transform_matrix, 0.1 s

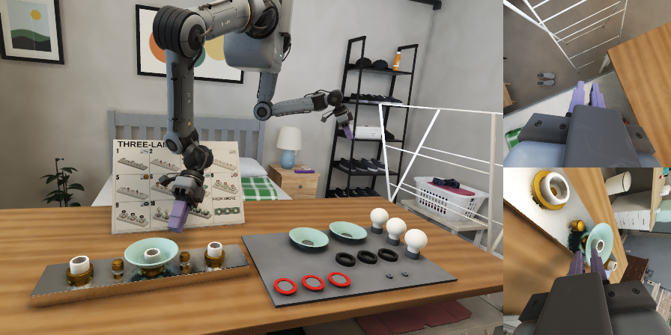R -37 -585 99, 4 -71 -70, 4 -70 71, 16. L 437 301 271, 48 13 -87, -4 -98 -17, 14. Base. Camera 292 -1194 446, -22 94 -26, 97 24 8
right matrix: 0.998 0.044 0.038 -0.037 0.058 -0.699 -0.713 -0.585 -0.005 0.714 -0.701 0.099; gripper: 0.016
left matrix: 0.879 -0.043 0.475 0.437 -0.117 -0.985 0.127 0.301 0.463 -0.168 -0.871 0.271; gripper: 0.014
base: 0.000 0.000 0.000

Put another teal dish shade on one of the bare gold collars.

right matrix: 0.977 0.151 0.151 0.011 0.213 -0.681 -0.700 -0.575 -0.003 0.716 -0.698 0.103
left matrix: 0.879 -0.043 0.475 0.438 -0.118 -0.985 0.127 0.301 0.462 -0.168 -0.871 0.271
